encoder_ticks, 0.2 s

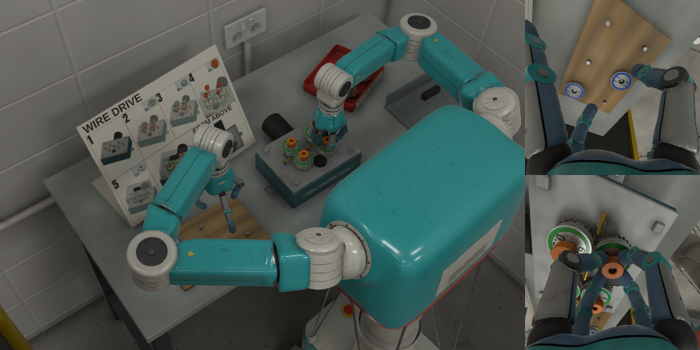R joints 81 35 -65 115 -92 97 125, 357 -66 117, 0 0 -100, -87 50 0, 20, tips 0 -17 123, 17 0 123, 0 17 123, -17 0 123. L joints 73 74 -58 125 -83 93 -42, 378 272 149, 1 0 -100, -33 -94 0, 60, tips 0 36 123, 90 0 114, 0 -37 123, -96 0 109. Torso joints 407. Base. Camera -376 769 1453, 46 -38 -80, -66 -75 -1
2973,2445,1310,3354,998,3148,3469,20,0,-17,123,17,0,123,0,17,123,-17,0,123,2882,2889,1384,3468,1102,3102,1570,60,0,36,123,90,0,114,0,-37,123,-96,0,109,407,0,0,2048

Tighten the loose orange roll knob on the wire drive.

2974,2445,1310,3355,999,3148,3457,5,0,4,111,-11,0,104,0,-11,104,12,0,104,2882,2889,1384,3468,1102,3102,1570,60,0,36,122,95,0,110,0,-36,123,-96,0,109,407,0,0,2048
